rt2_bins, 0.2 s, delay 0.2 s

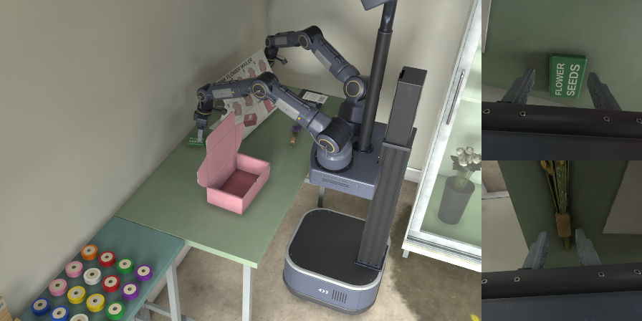R 623 -485 47, 19 6 -98, -2 100 5, 37. L 689 121 46, 13 4 -99, -25 97 0, 72. Base. Camera -249 1841 1408, 31 -73 -61, -92 -40 1

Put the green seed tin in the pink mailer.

0 128 128 128 128 128 128 169 129 129 128 129 127 128 87 128 128 128
